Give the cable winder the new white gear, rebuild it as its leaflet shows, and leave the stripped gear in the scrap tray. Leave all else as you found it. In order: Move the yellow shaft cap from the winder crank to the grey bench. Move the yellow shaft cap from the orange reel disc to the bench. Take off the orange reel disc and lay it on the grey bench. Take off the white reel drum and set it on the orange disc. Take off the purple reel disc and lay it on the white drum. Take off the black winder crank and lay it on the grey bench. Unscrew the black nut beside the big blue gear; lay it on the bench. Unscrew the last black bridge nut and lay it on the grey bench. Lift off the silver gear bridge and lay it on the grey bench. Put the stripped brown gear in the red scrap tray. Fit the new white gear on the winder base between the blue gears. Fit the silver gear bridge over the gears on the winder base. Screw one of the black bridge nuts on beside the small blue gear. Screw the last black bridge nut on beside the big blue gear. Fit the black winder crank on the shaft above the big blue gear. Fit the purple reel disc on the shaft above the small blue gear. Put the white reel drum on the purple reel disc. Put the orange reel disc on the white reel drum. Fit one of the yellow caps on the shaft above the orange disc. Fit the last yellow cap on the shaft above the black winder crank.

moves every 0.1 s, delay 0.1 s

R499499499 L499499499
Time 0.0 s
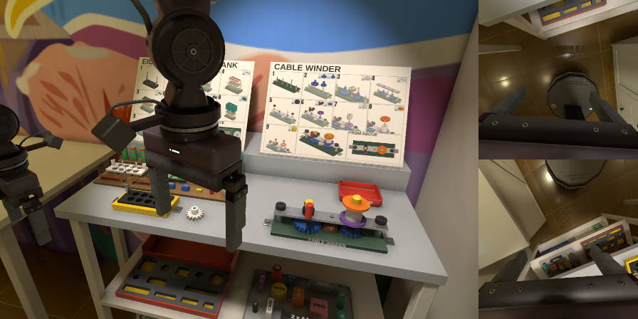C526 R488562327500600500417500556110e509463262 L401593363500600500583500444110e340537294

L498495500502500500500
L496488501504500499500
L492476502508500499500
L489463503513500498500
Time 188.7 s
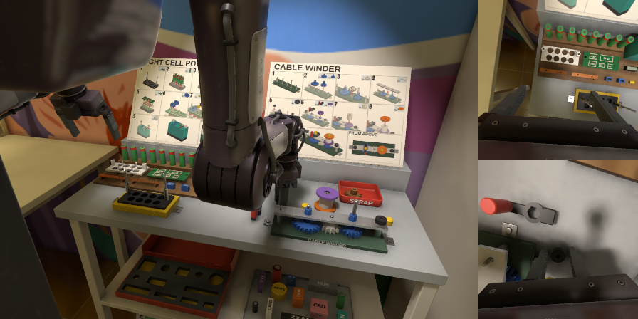C526 R530614418500600500488500599036e500544334 L405571433506594534598500483110e384541328

hold
R499499499500500500500
hold
hold
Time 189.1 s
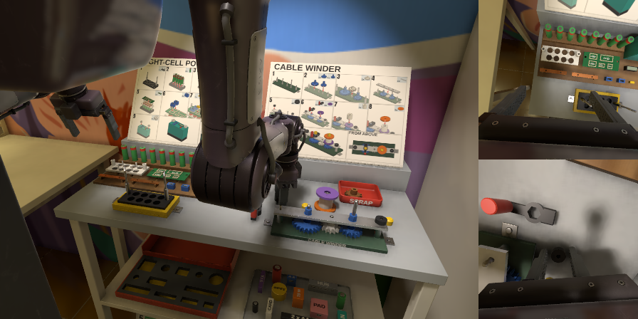C526 R529614418500600500488500599031e500544334 L405571433506594534598500483110e384541328

hold
hold
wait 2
Re495500506
Re492499509
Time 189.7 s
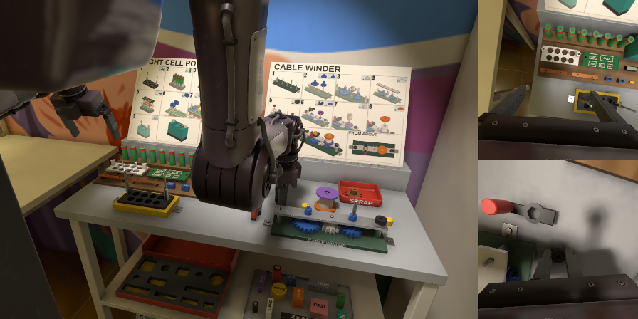C526 R530614418500600500488500599022e500544334 L405571433506594534598500483110e384541328

Re493499509
R500500499e495499510
Re494499511
Re493498512
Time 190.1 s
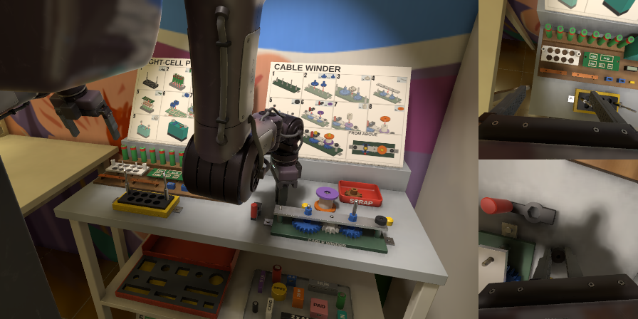C526 R530614418500600500488500599022e497544337 L405572433506594534598500483110e384541328

Re494498512
R499497500
R499493499
R501484499500498500500
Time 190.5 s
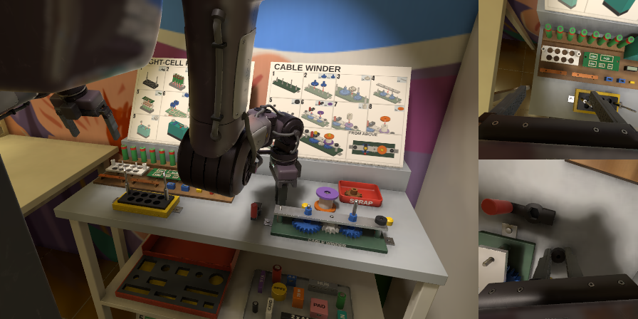C526 R529613418500600500488500599022e494543341 L405572433506594534598500483110e384541328

R501475499500495500500
R500469498500482500500
R499469498500468501500
R499480498500458501500
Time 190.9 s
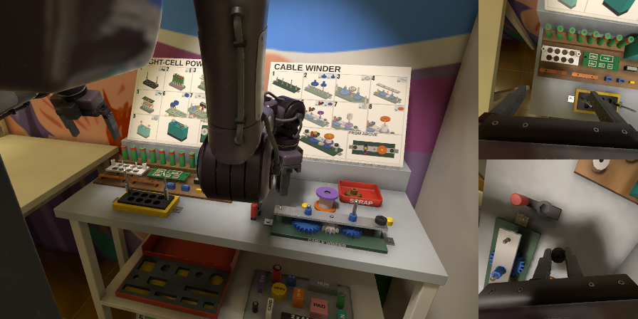C526 R530602418501600501468500595022e501544337 L405571433506594534598500483110e384541328

R500493497500451500500
R500499496500449499500
R499500496500449500500
R499499495500448500500
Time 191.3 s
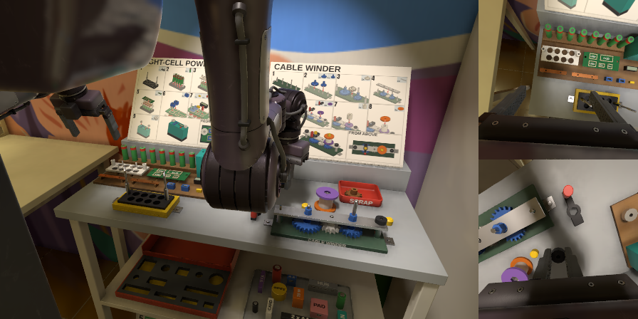C526 R529599417500600500412500548022e503544332 L405571433506594534598500483110e384541328

R499499494500448500500
R499499493501448500500
R499500491500449500500
R499498491500449500500
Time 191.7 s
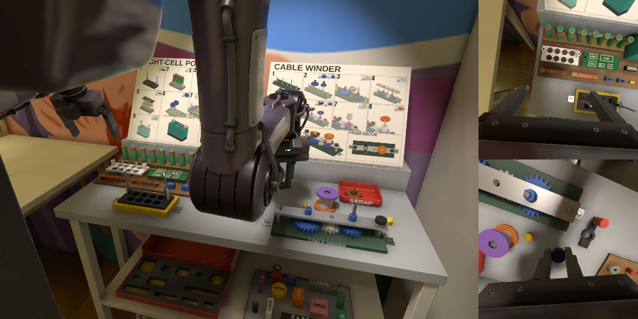C526 R529599414500600500405500469022e500544329 L405571433506594534598500483110e384541328

R499496491500448500500
R499496489500448500500
R499498488500449500500
R499499488500449500500
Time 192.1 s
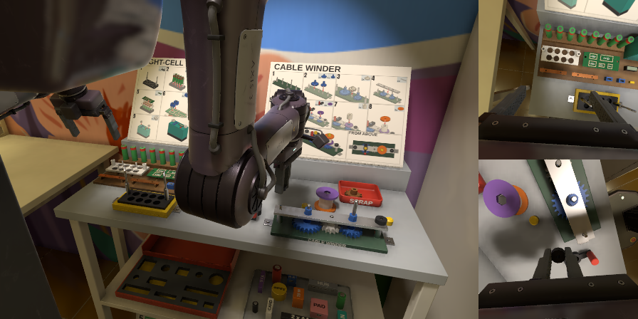C526 R528598410500600500456500410022e497544326 L405571433506594534598500483110e384541328

R498500487500448500500
R498500486500448500500
R498499485500448500500e492499495
R498499484500449500500
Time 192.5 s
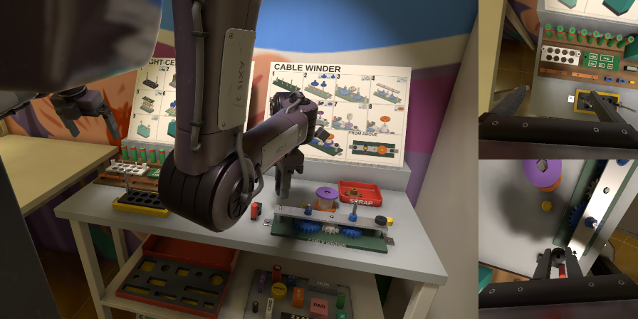C526 R528598405500600500534500406022e493544325 L405571433506594534598500483110e384541328

R498500484500450500500
R498500486500456500500
R499500488500465500500
R499499492500477500500
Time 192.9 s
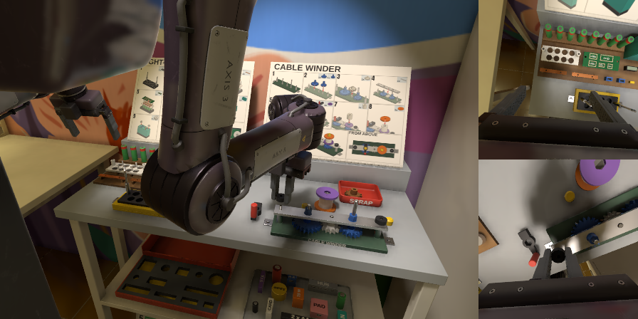C526 R527598398500600501587500451022e489543323 L405571433506594534598500483110e384541328

R500499495500488500500
hold
hold
R499499500500500500500
hold
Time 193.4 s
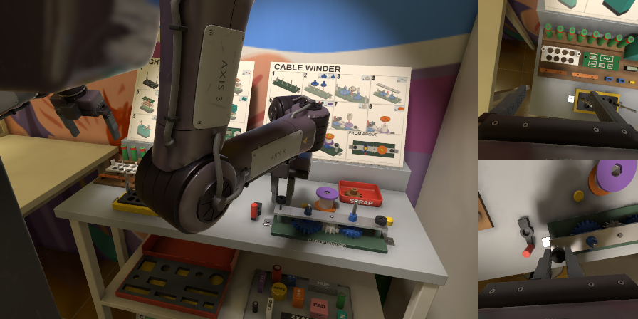C526 R527598397500600500594500466022e487543323 L405571433506594534598500483110e384541328

hold
R500500499
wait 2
R500501500
R500503500
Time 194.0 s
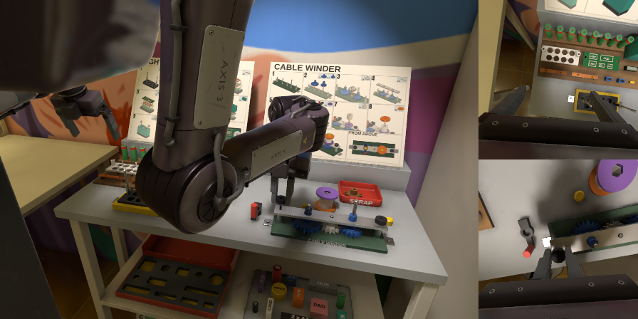C526 R527598397500600500594500466022e487543323 L405571433506594534598500483110e384541328

R500505499
R500508499
R500509499
R500506499
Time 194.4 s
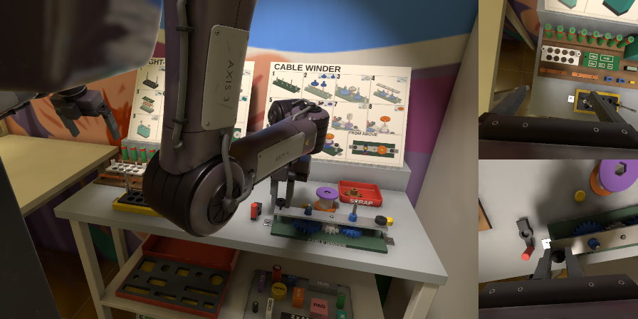C526 R527600397500600500594500466022e490543322 L405571433506594534598500483110e384541328

R500502499
hold
hold
R500501499500512500500
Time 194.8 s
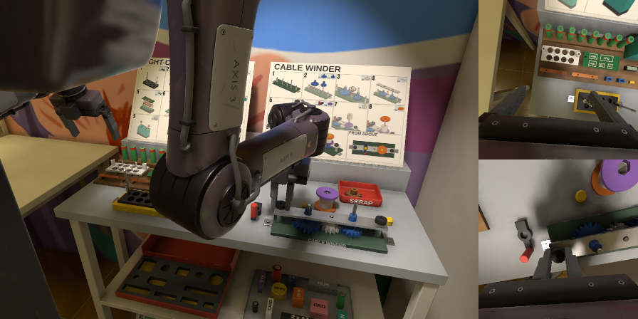C526 R527602397500600500594500466022e492543322 L405571433506594534598500483110e384541328

R500501499500527500500
R500501499500541500500
R500501499500553500500
R500501499500558500500
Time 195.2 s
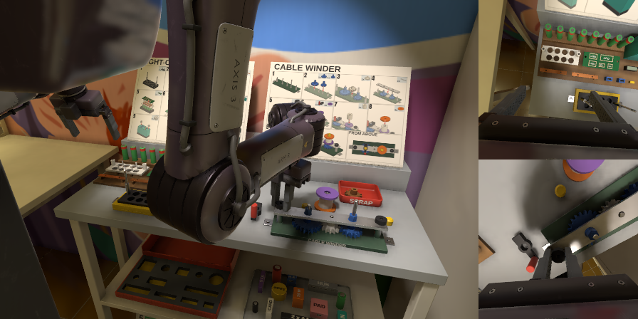C526 R527602397500600500568500427022e491543319 L405571433506594534598500483110e384541329

R499501499500559501500
R499501499500559501500
R499501499500559500500
R499501499500559500500
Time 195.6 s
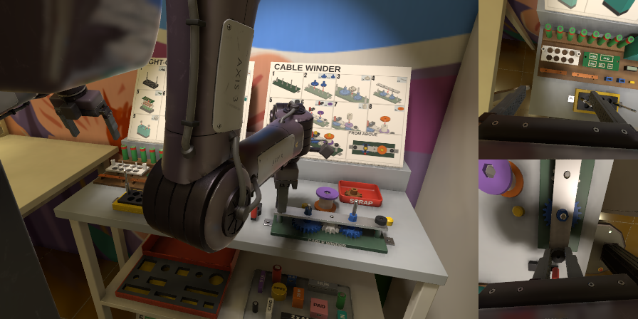C526 R527602397500600500485500401022e492543315 L405571433506594534598500483110e384541329

R499501499500559501500
R499501499501559500500
R499501500500559500500
R499501500500559501500
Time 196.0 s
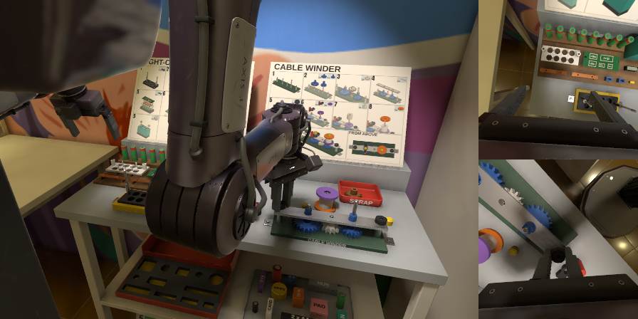C526 R527602397500600500414500450022e493542313 L405571433506594534598500483110e384541329

R499501500501559500500
R499501500501559500500
R500501500501559501500
R500501500500559500500
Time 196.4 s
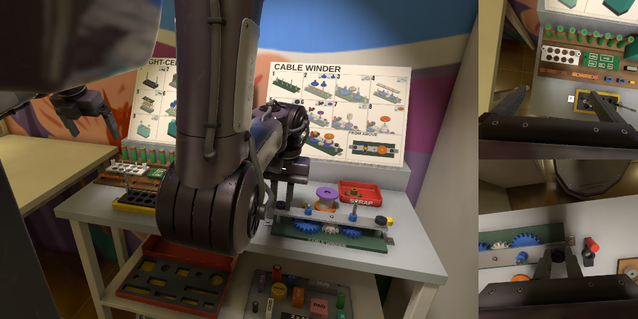C526 R527602397500600500407500536022e495542313 L405571433506594534598500483110e384541329

R500501500500559500500
R500501500501559500500
R500501500501559500500e506502513
R500501500501559500500
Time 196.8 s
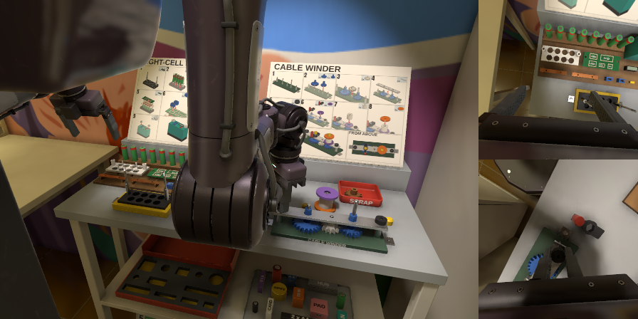C526 R526602397500600500470500595022e498543315 L405571433506594534598500483110e384541329

R500501500501559500500
R500501500501559500500e502501510
R500501499501559500500e499501505
R500501499501559500500e496500501
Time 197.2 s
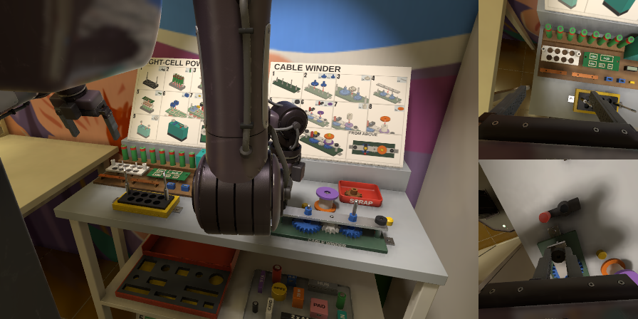C526 R526602397500600500556500583022e502544320 L405571433506594534598500483110e384541328

R500501499501559500500e495500501
R500501499501559500500e496500501
R500501499500557500500e496500500
R500501499500547500500
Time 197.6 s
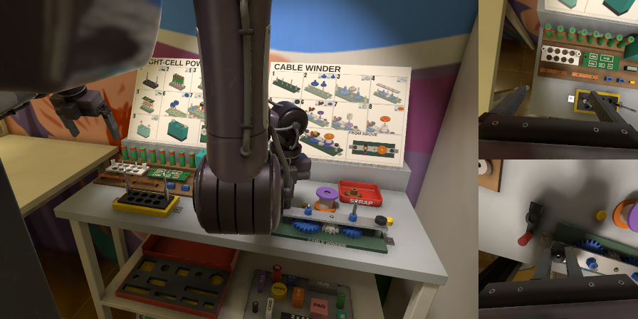C526 R527602397500600500600500509022e502544321 L405571433506594534598500483110e384541328

R500500499501534500500e497500500
R500500499500518500500
R500500499500506500500
hold
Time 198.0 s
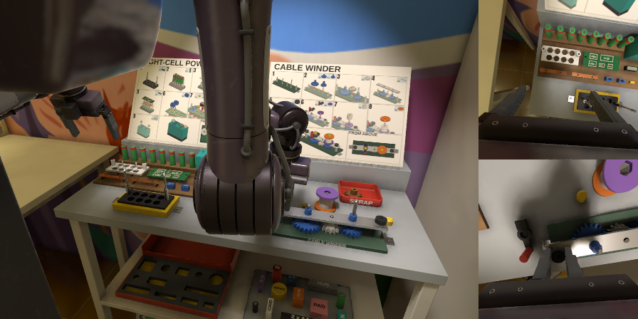C526 R527602397500600500595500467022e502544321 L405571433506594534598500483110e384541328

hold
R500500499500500500510
hold
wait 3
R499500499
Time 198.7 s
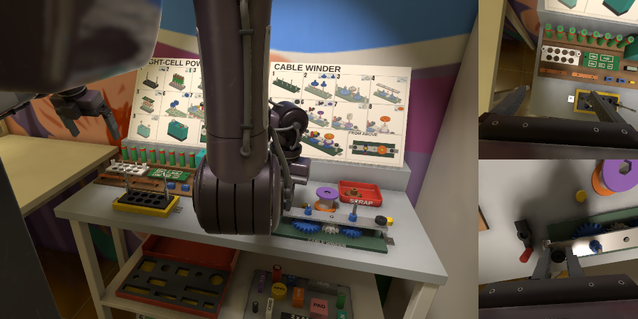C526 R527602397500600500594500467032e502544321 L405571433506594534598500483110e384541328

R499500499500493500500
R500499499500481500500
R500499499501467500500
R500500499501453500500
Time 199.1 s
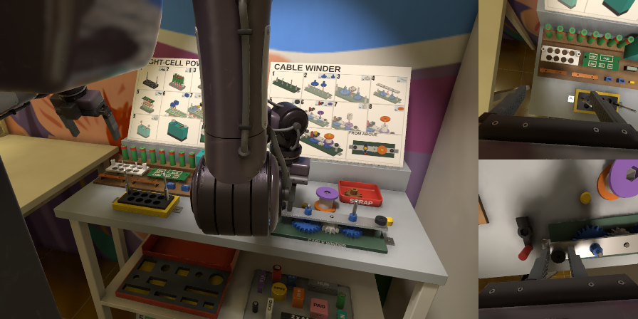C526 R527602397500600500598500480032e502544320 L405571433506594534598500483110e384541328

R500499499500445500500
R499499499500442500500
R500500499500442500500
R500500499500443500500
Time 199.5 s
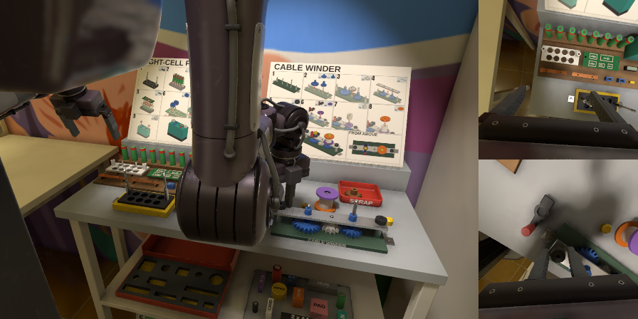C526 R527602397500600500582500557032e498543316 L405571433506594534598500483110e384541328

R500499499501442500500
R500499499501442500500
R499499499500442500500
R499500500500442500500
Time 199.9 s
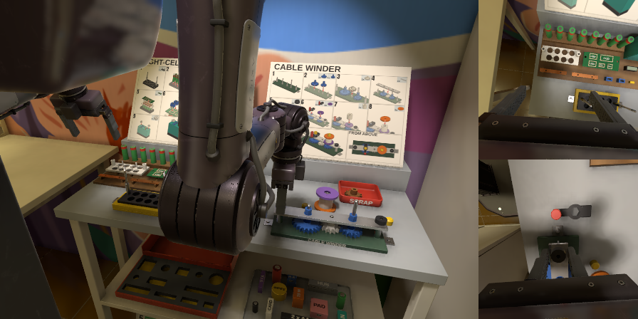C526 R527602397500600500507500600032e495543313 L405571433506594534598500483110e384541328

R500500500500443500500
R500499499500443500500
R500499499500442500500
R500500499500442500500
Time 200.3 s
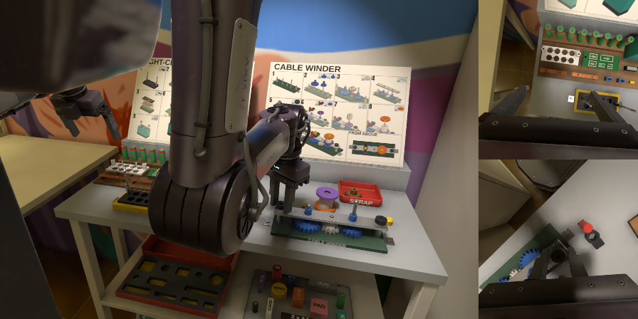C526 R527602397500600500427500568032e493542313 L405571433506594534598500483110e384541329

R500500500500442500500
R500499500500442500500
R500499499500442500500
R499500499500442500500
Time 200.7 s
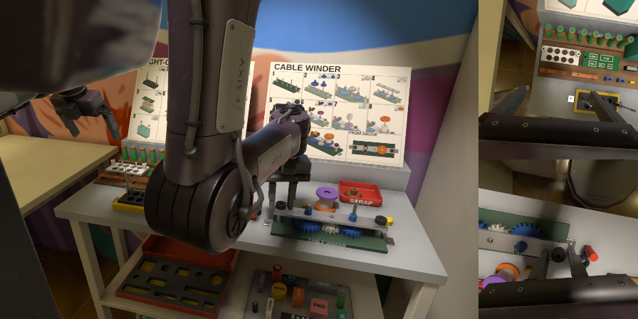C526 R527602397500600500401500485032e492543315 L405571433506594534598500483110e384541329

R499500499500443500500
R500499499500443500500
R500499499500442500500e500502517
R500499499500442500500
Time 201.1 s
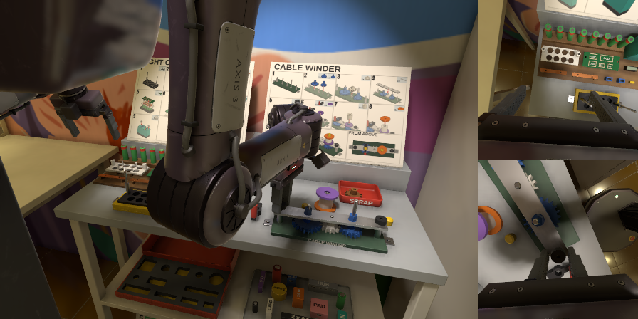C526 R527602397500600500450500413032e492543318 L405571433506594534598500483110e384541329

R500500499500442500500
R500500499500442500500e501500508
R499499499500442500500e500500502
R499499498500443500500e499500500
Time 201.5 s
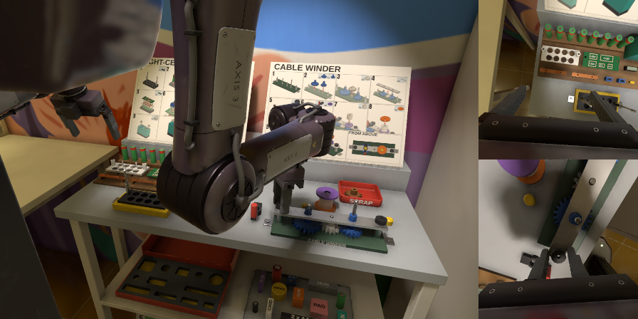C526 R527602397500600501537501407032e493544324 L405571433506594534598500483110e384541328

R500499499500449500500e500500500
R500500499500460500500
R500500499500475500500e501501501
R500499500500490500500
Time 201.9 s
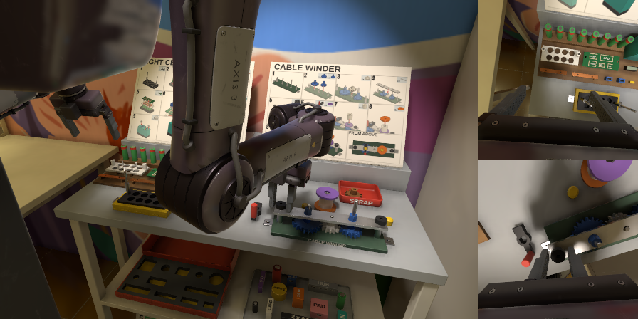C526 R527602397500600500591500458032e492544324 L405571433506594534598500483110e384541328

R499499500500498500500
hold
hold
R500499499500500500468
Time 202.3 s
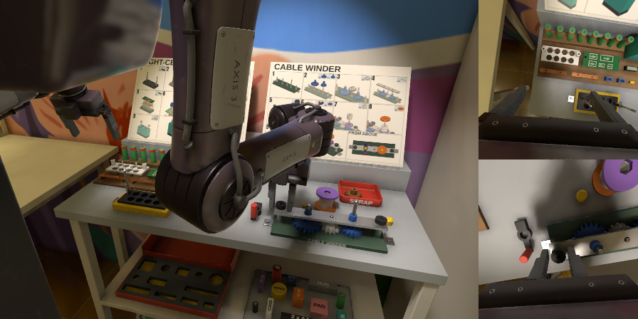C526 R527602397500600500594500467032e492544324 L405571433506594534598500483110e384541328

hold
hold
hold
hold
hold
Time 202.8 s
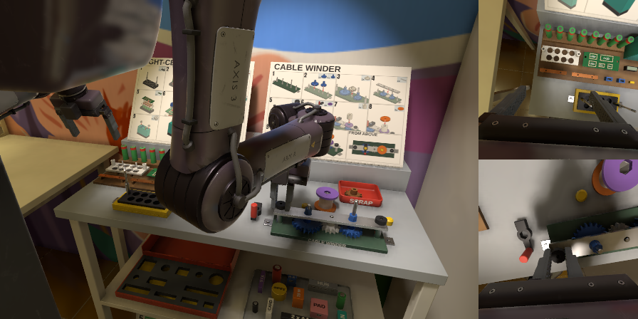C526 R527602397500600500594500467022e492544325 L405571433506594534598500483110e384541328

R500500499500507500500
R500500499500519500500
R500500499500533500500
R500500499500547500500
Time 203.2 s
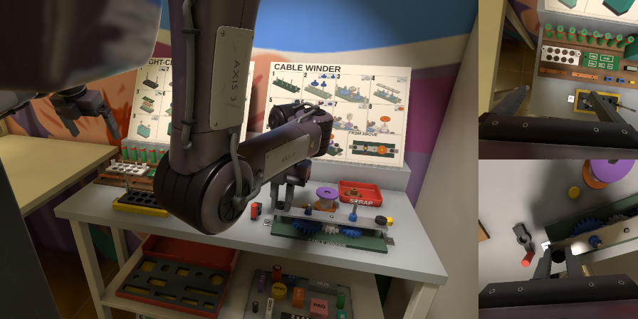C526 R527602397500600500586500448022e492544324 L405571433506594534598500483110e384541328

R500500499500555500500
R500500499500558500500
R499499499500558500500
R499499499500558500500
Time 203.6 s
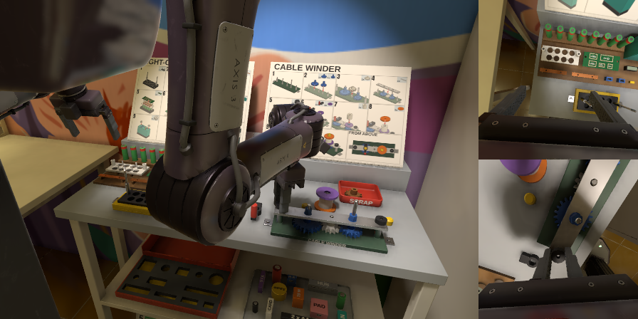C526 R527602397500600500518500402022e491543319 L405571433506594534598500483110e384541328

R499499499500558500500
R499499499500558500500
R499499499500558500500
R499499500500558500500
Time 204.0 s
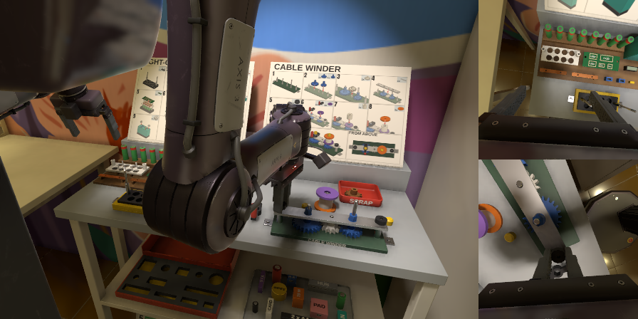C526 R527602397500600500434500425022e492542315 L405571433506594534598500483110e384541328

R500499500500558500500
R500499500500557500500
R500499500500557500500
R500499500500558500500
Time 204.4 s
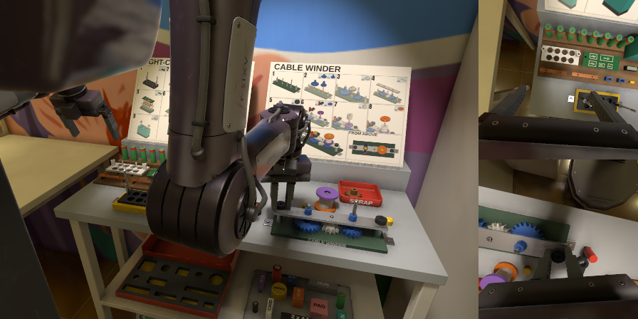C526 R527602397500600500400500504022e493542313 L405571433506594534598500483110e384541328

R500499500500558500500
R500499500500558500500
R500499500500558500500
R500499500500558500500
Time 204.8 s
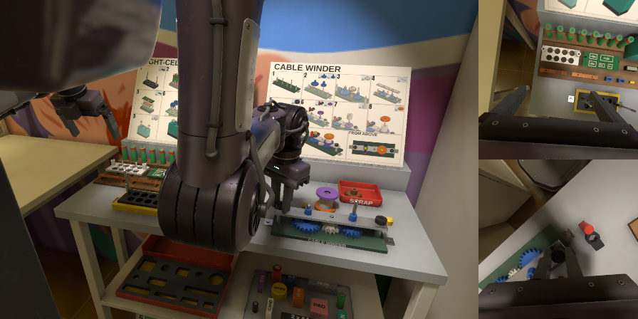C526 R527602397500600500441500581022e495542313 L405571433506594534598500483110e384541328

R500499500500558500500
R500499499500558500500
R500499499500558500500
R500499499500558500500
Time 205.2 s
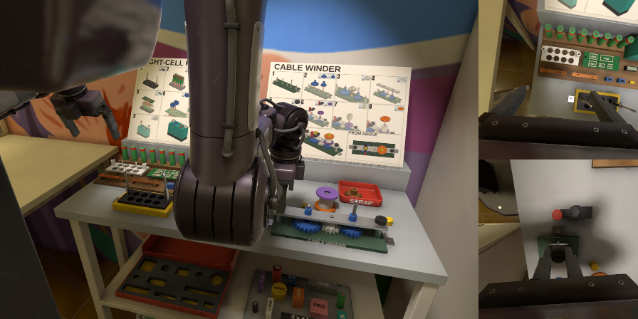C526 R527602397500600500527500596022e498543316 L405571433506594534598500483110e384541328

R500499499500558500500
R500499499500557500500
R500499499500557500500e502501504
R500499499500558500500e499500500
